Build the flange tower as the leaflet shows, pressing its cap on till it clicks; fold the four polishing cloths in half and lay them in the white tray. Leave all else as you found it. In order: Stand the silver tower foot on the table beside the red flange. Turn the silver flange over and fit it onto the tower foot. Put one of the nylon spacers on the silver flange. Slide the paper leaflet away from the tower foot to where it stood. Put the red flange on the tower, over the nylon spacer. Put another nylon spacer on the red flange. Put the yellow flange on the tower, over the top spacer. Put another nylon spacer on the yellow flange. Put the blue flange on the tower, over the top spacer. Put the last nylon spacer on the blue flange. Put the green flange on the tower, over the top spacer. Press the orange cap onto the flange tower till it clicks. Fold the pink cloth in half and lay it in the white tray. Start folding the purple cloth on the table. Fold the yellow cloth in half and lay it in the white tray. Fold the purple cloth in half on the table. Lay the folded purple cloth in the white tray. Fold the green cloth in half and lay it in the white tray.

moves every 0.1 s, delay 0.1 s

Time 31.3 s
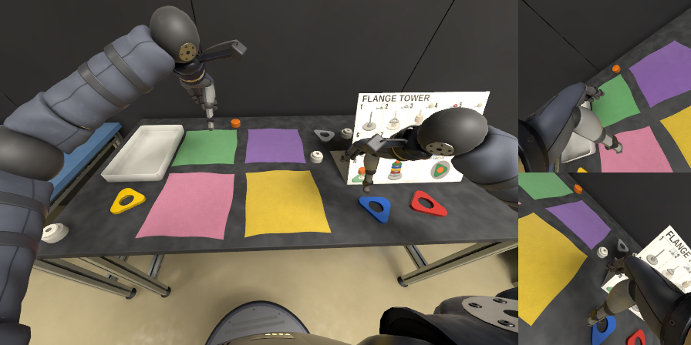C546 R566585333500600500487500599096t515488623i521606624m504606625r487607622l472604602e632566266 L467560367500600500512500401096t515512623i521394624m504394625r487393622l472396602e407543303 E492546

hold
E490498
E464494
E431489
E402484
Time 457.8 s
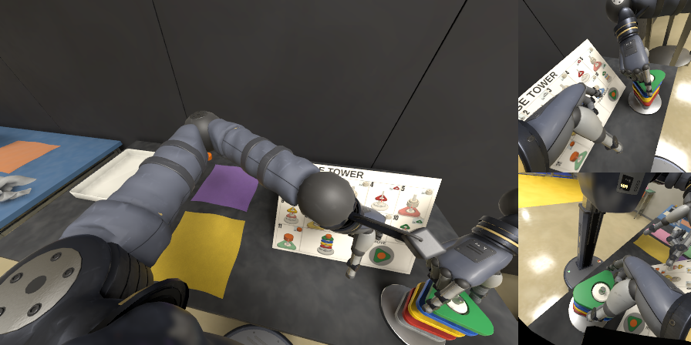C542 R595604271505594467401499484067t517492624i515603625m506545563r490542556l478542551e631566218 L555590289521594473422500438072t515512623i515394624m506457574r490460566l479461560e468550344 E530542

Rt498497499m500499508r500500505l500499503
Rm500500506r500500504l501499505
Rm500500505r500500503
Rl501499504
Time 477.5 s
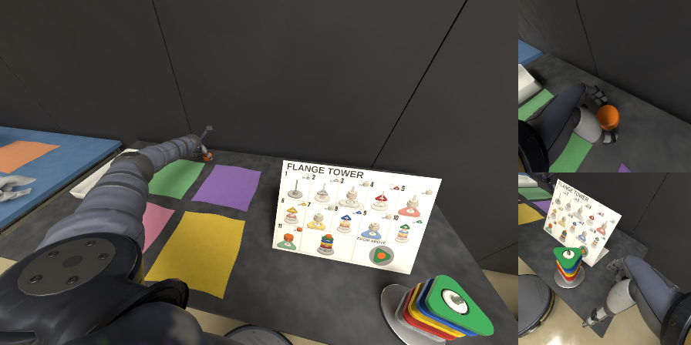C542 R637585250466594497490499599072t515488623i516606624m506543574r490540566l478539560e619551160 L429640444531590531571500430065t515493624i524413626m506413625r490460566l479461560e419573336 E530542

hold
L500500500
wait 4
Lt500495500i500504500m500505500
hold
Lt500495500i500504500m500505500
Lt500496500i500504500m500505500
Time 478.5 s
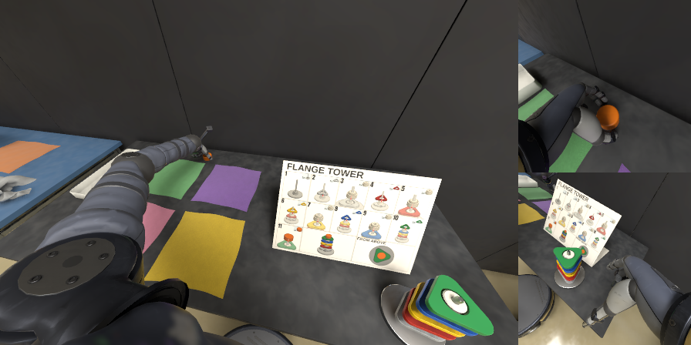C542 R637585250466594497490499599072t515488623i516606624m506543574r490540566l478539560e619551160 L429640444531590531572500430059t515490624i523416626m506416625r490460566l478461560e419573336 E530542

Lt500496500i500505500m500505500
Lt500496500i500505500m500505500
Lt500496500i500505500m500505500
Lt500496500i500505500m500505500
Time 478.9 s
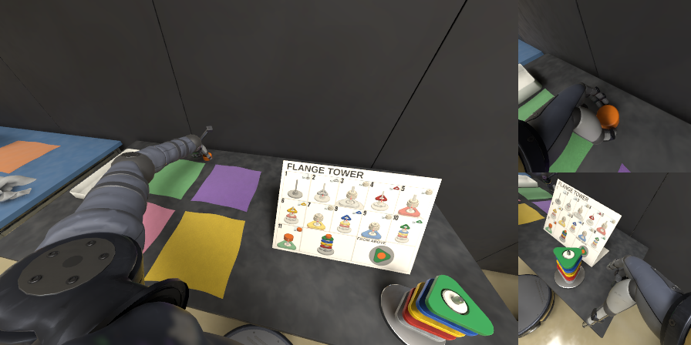C542 R637585250466594497490499599072t515488623i516606624m506543574r490540566l478539560e619551160 L429640444531590531572500430049t515486624i523421626m506422625r490460566l478461560e419573336 E530542

Lt500496500i500505500m500505500
Lt500501500i500506500m500501500
Lt500496499i500502499m500502499
Lt501486498i500505499m500506498r500500497l501499498
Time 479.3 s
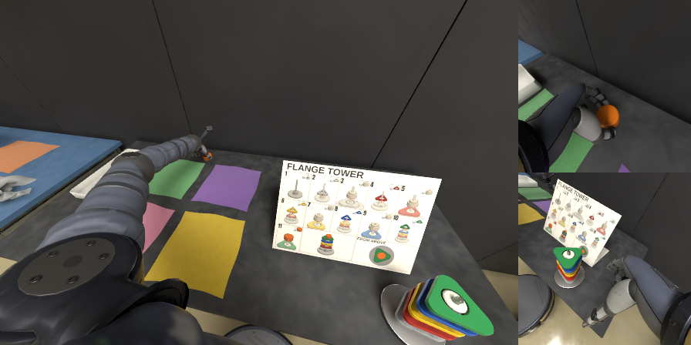C542 R637585250466594497490499599072t515488623i516606624m506543574r490540566l478539560e619551160 L429640444531590531572500430044t515485625i524426626m506426626r490460566l478461560e419573336 E530542

Lt502476495i499508498m500509497
Lt502476495i499510498m500510497r500500497l501500497
Lt501477495i499512498m499512497r500500497l500500497
Lr500500497
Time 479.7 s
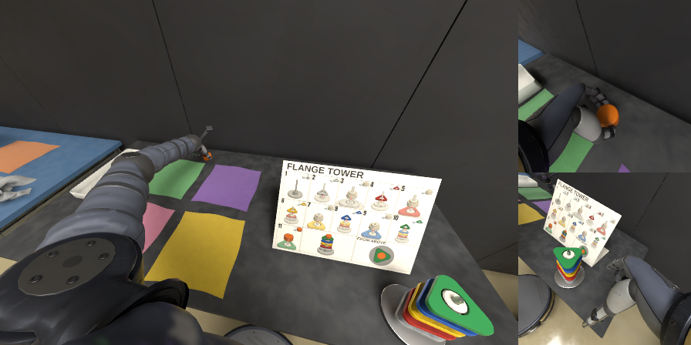C542 R637585250466594497490499599072t515488623i516606624m506543574r490540566l478539560e619551160 L429640444531590531572500430041t516482624i524426625m507426625r490460563l479461557e419573336 E530542

Lr500500497l500500498
Lr500500497l501499498
hold
Lt502477495r500499497l500499498
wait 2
Lr499499499l500499498
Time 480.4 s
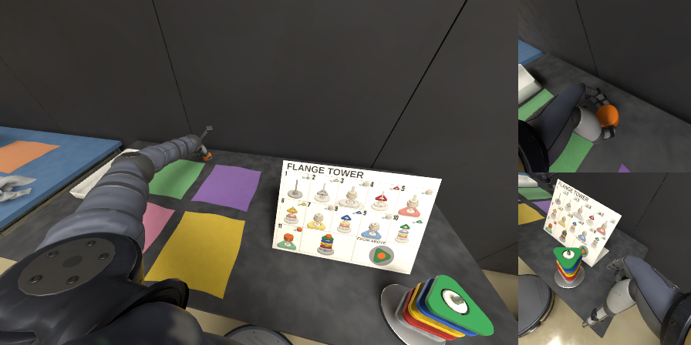C542 R637585250466594497490499599072t515488623i516606624m506543574r490540566l478539560e619551160 L429640444531590531572500430041t515482624i524426625m506427625r491459558l479459553e419573336 E530542

hold
hold
Lr500499499
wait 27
Li498512497m501512496r500499500
hold
hold
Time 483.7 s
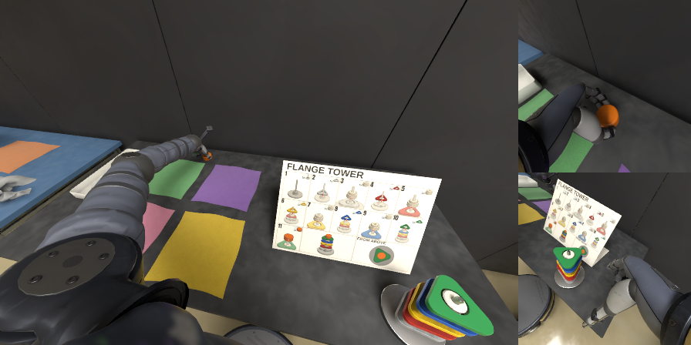C542 R637585250466594497490499599072t515488623i516606624m506543574r490540566l478539560e619551160 L429640444531590531572500430041t515482624i524427625m507427625r490457556l478458551e419573336 E530542

L500497500
L500494499
L500488499
L501482499
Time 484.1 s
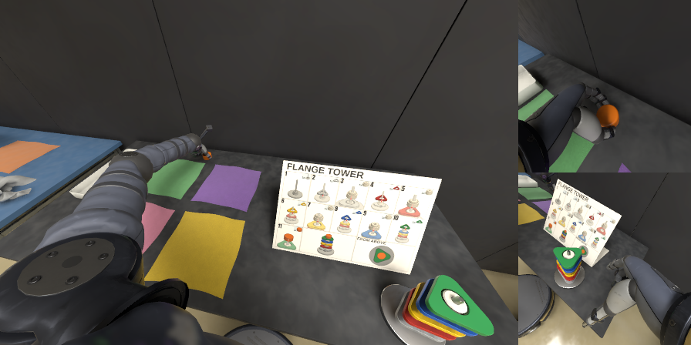C542 R637585249466594497490499599072t515488623i516606624m506543574r490540566l478539560e619551160 L429639444530590531572500430041t515482624i524427625m507427625r490457556l478458551e419572336 E530542

L504473496500501500500
L509466494
L520466493500503498500
L531469492499506497500e492485497
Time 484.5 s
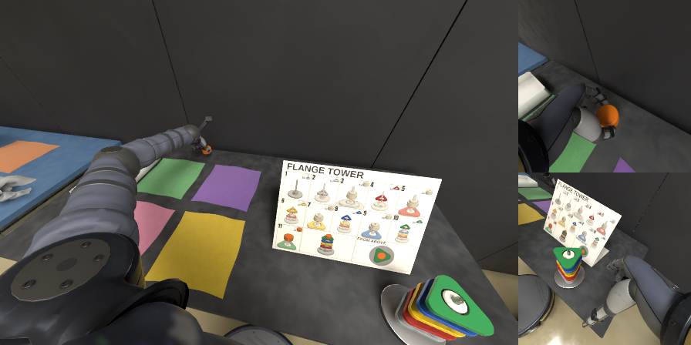C542 R637585250466594497490499599072t515488623i516606624m506543574r490540566l478539560e619551160 L433626442531590531571500429041t515482624i524427625m507427625r490457556l478458551e413567334 E530542

L536471490499507497500
L537472488499507497500
L537472486499508497500
L536472485499508498500
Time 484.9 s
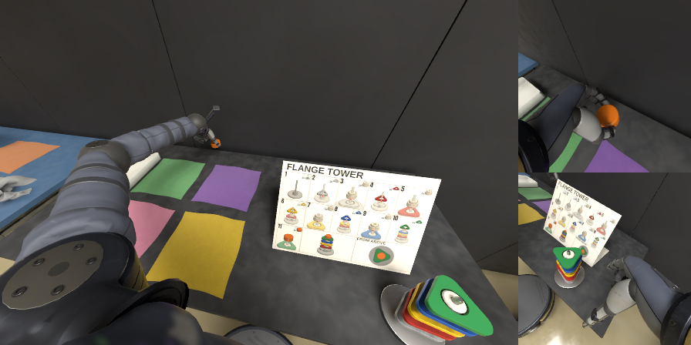C542 R636585250466594497490499599072t515488623i516606624m506543574r490540566l478539560e619551160 L448614437538589526563496422041t515482624i524427625m507427625r490457556l478458551e410562333 E530542

L535472483500508499500
L535473481500508499500
L536474480500507498500
L537476480499507498500e501492501
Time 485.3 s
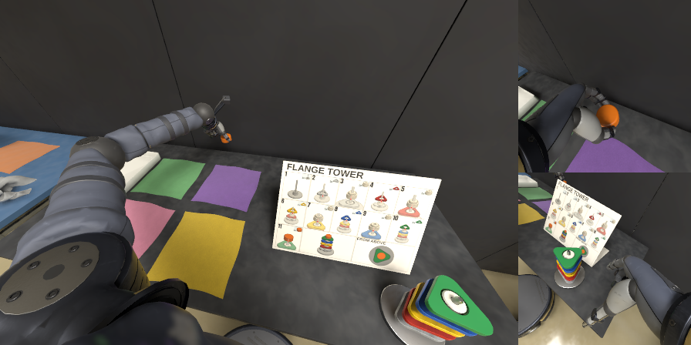C542 R637585250466594497490499599072t515488623i516606624m506543574r490540566l478539560e619551160 L464602429542588522554495416041t515482624i524427625m507427625r490457556l478458551e408559332 E530542

L537476479500508498500e502492502
L536477477500508499500e502492502
L535477476500508499500
L534476474500508499500
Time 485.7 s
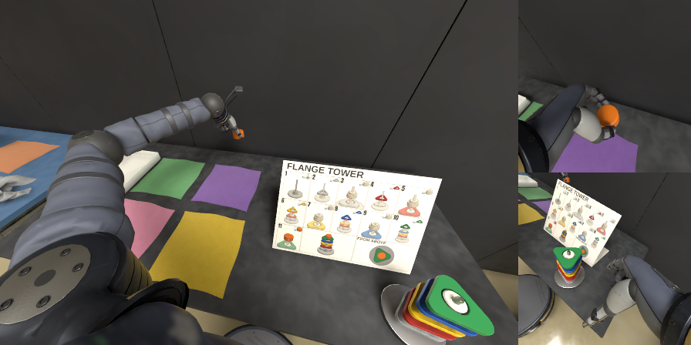C542 R636585249466594497490499599072t515488623i516606624m506543574r490540566l478539560e619551160 L480591419546587517544494410041t515482624i524427625m507427625r490457556l478458551e409555333 E530542

L533477473500508500500
L533478473501508500500
L534479473501508499500
L535480473501508499500
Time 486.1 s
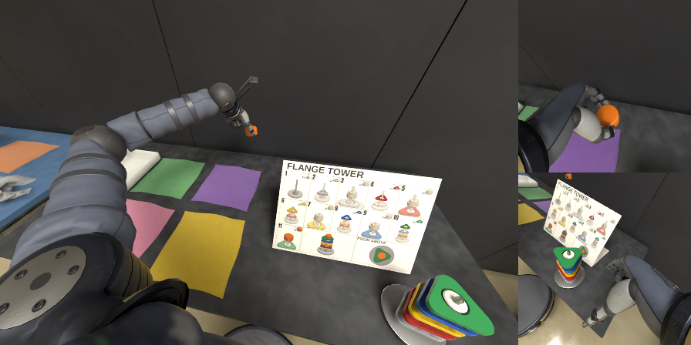C542 R637584250466594497490499599072t515488623i516606624m506543574r490540566l478539560e619551160 L494581407548587513533495406041t515482624i524427625m507427625r490457556l478458551e411553334 E530542

L534481472501508500500e511492506
L533481470501508500500e512489506
L532481468501509500500
L531482467501509500500
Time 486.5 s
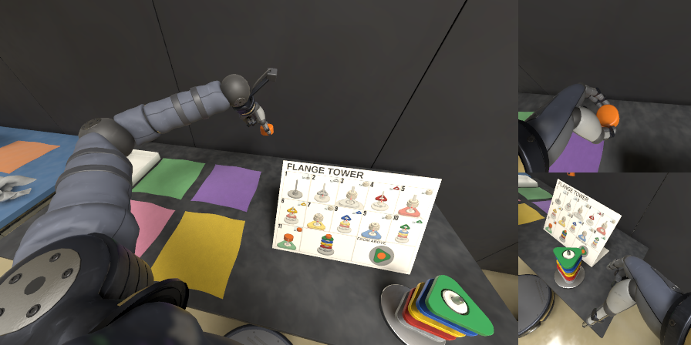C542 R636585250466594497490499599072t515488623i516606624m506543574r490540566l478539560e619551160 L509573394550586508521497402041t515482624i524427625m507427625r490457556l478458551e416550336 E530542

L532483468501508500500
L533484468501508500500
L533485467502508500500
L532486466502508500500e521491507
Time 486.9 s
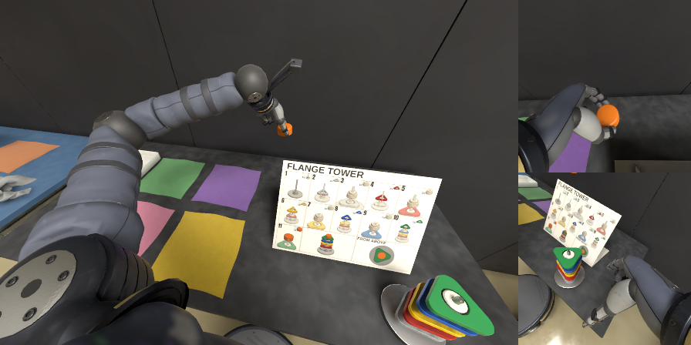C542 R637585250466594497490499599072t515488623i516606624m506543574r490540566l478539560e619551160 L523565379551586504509499400041t515482624i524427625m507427625r490457556l478458551e423548339 E530542

L530487465501508500500e521489506
L529488464501508500500e521488505
L530491463502509500500e524491505
L530493463502509501500
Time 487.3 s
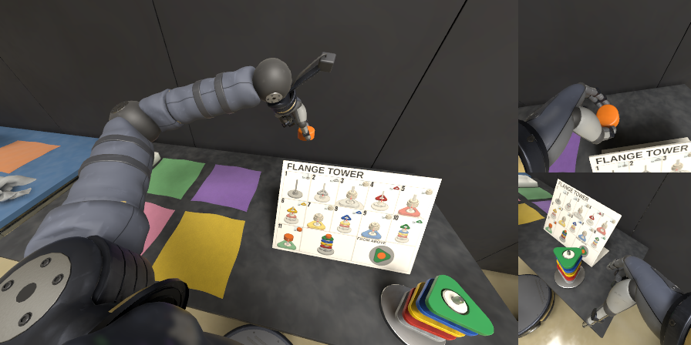C542 R636585250466594497490499599072t515488623i516606624m506543574r490540566l478539560e619551160 L536560363551586500497502400041t515482624i524427625m507427625r490457556l478458551e432543342 E530542

L531497463501509501500t503476495i498511498m499511497
L531499463500508501500
L530500462501508501500
L529501461501509500500e530493501
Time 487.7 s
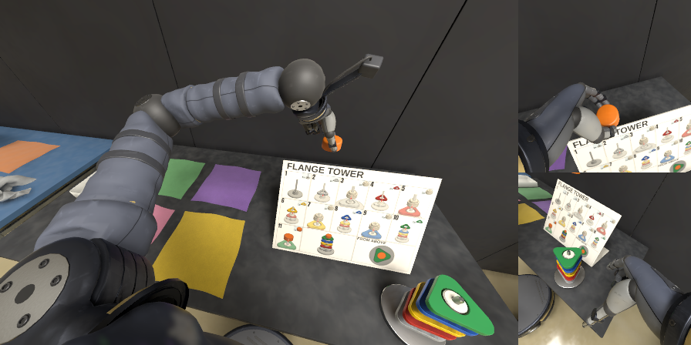C542 R637585250466594497490499599072t515488623i516606624m506543574r490540566l478539560e619551160 L549559347549587495484503401041t516482624i523426625m506427625r490457556l478458551e445541344 E530542

L528504461501509501500e530493500
L527508462500508501500e532497499
L527513463500508501500e533501498
L528517465500508502500e534503497
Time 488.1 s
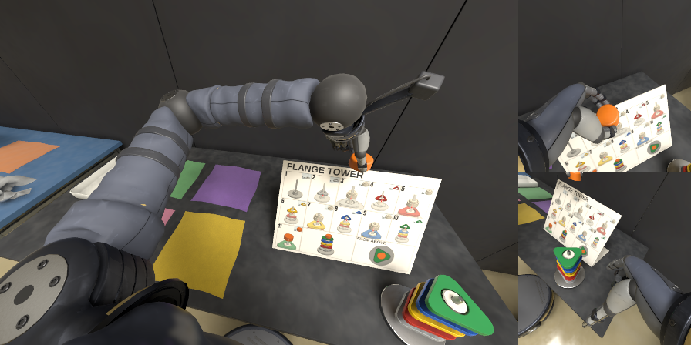C542 R636585250466594497490499599072t515488623i516606624m506543574r490540566l478539560e619551160 L562562329547588490472504404041t517482624i523426625m506427625r490457556l478458551e459538344 E530542

L527519465500508502500t500477495e533504496
L525519464499508501500e533505494
L524519462499507501500e533506493
L523520462500507501500e534507491
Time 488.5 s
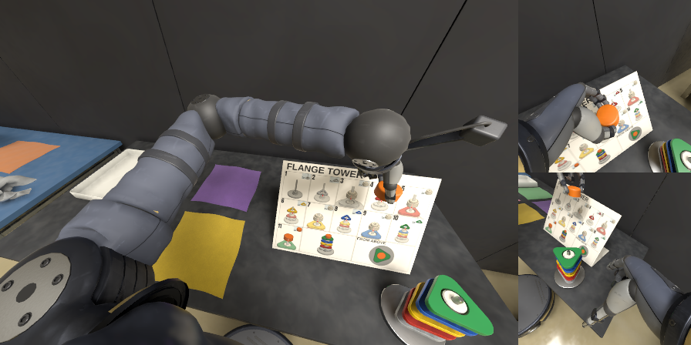C542 R636585250466594497490499599072t515488623i516606624m506543574r490540566l478539560e619551160 L573570313543589484460503408041t516482624i523426625m506427625r490457556l478458551e473540342 E530542

L522522463500507501500e532508490
L522523464499507501500
L521524464499507501500
L520523463499507500500
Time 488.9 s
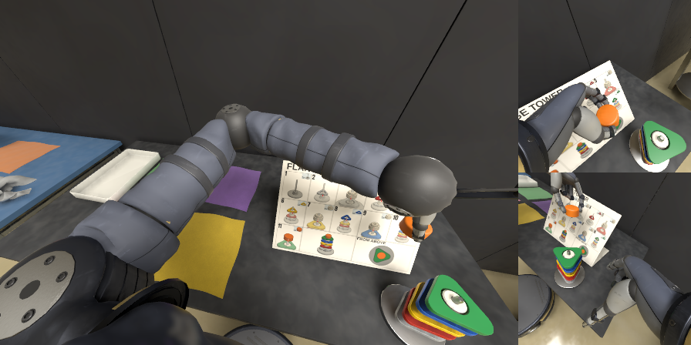C542 R636585250466594497490499599072t515488623i516606624m506543574r490540566l478539560e619551160 L582580297539590480451501413041t516482624i523426625m506427625r490457556l478458551e488544337 E530542

L518522461499507500500
L516520462499507500500e526507484
L512515470500505500500e520504487
L507509480500503500500
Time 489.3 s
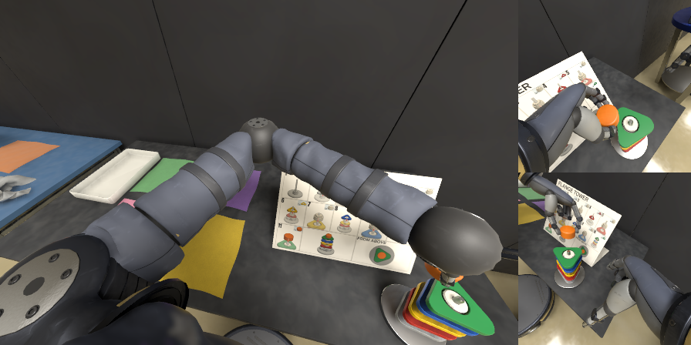C542 R636584250466594497490499599072t515488623i516606624m506543574r490540566l478539560e619551160 L590589280536590475442500419041t516482624i523426625m506427625r490457556l478458551e500548331 E530542

L502505491
L500502498
hold
hold
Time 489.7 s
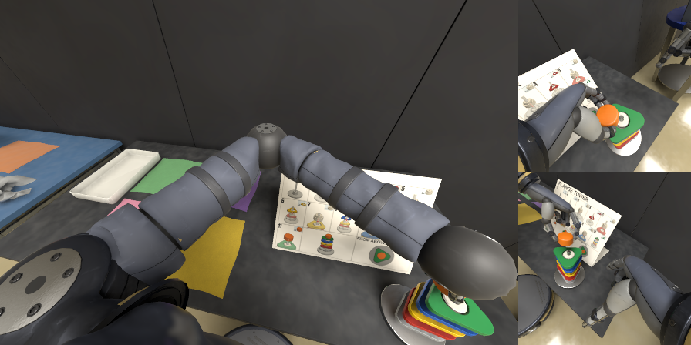C542 R637585250466594497490499599072t515488623i516606624m506543574r490540566l478539560e619551160 L591592276536590474441500419041t516482624i523426625m506427625r490457556l478458551e504550328 E530542

hold
Lt500477495i500512498
hold
hold
hold
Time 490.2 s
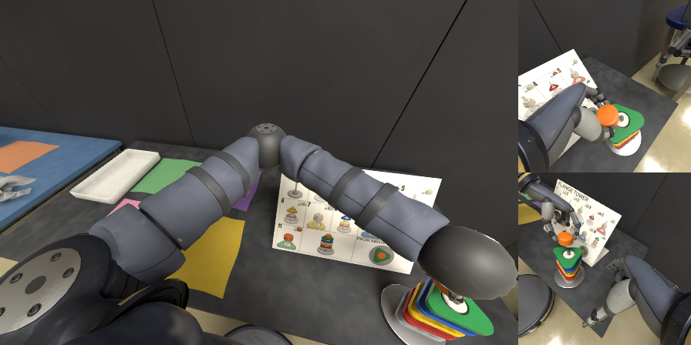C542 R636585250466594497490499599072t515488623i516606624m506543574r490540566l478539560e619551160 L591591276536590474441500419041t515482624i524426625m506427625r490457556l478458551e504550328 E530542

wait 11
Lt502477495i498511498
hold
hold
hold
hold
hold
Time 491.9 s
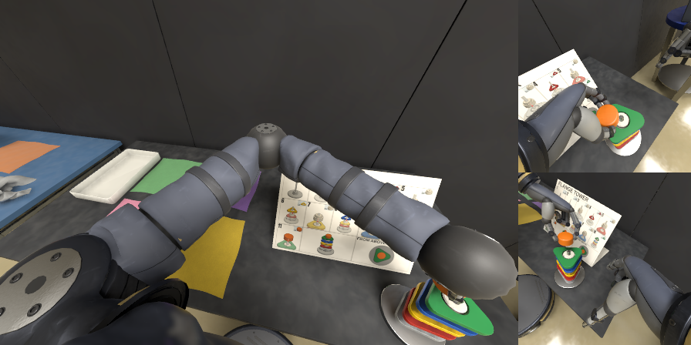C542 R636585250466594497490499599072t515488623i516606624m506543574r490540566l478539560e619551160 L591591276536590474441500419041t515482624i524426626m506427625r490457556l478458551e504550328 E530542

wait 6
Lt503477495i498512497
hold
hold
hold
hold
